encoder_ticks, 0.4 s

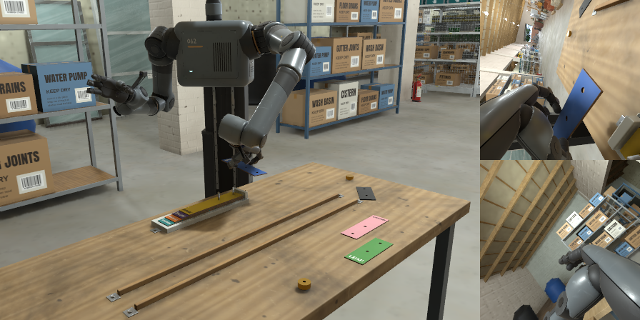R joints -33 14 2 132 -130 -7 -140, 473 -230 364, 86 51 6, 45 -81 36, 96, tips 17 -13 122, 29 106 123, 6 107 125, -18 107 121. L joints 78 45 -115 66 -47 98 -29, 418 174 104, -43 -45 -78, 78 -62 -8, 27, tips 16 -17 108, 27 -75 110, 6 -45 64, -13 -42 57. Torso joints 802. Base. Camera 1753 457 525, -94 -20 -28, -20 98 -2
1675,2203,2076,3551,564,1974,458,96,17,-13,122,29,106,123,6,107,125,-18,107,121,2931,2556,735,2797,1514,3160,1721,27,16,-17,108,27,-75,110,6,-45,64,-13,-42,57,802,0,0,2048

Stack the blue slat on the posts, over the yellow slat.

1675,2204,2076,3550,565,1973,458,96,17,-13,122,29,106,124,6,107,125,-18,107,121,2871,2584,794,2749,1656,3093,1866,11,19,-31,104,26,-62,105,6,-45,64,-13,-41,58,802,0,0,2048
